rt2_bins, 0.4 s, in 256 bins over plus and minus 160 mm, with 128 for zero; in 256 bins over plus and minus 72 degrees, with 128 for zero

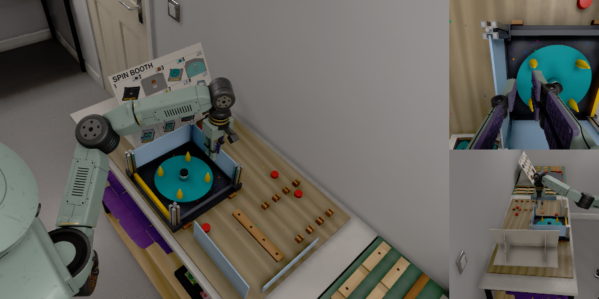R 761 99 181, 0 2 -100, -100 0 0, 21. Base. Camera 240 -448 1023, 49 47 -74, 76 -64 9

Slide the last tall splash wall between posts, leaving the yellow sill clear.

0 84 67 119 128 128 128 210 128 128 128
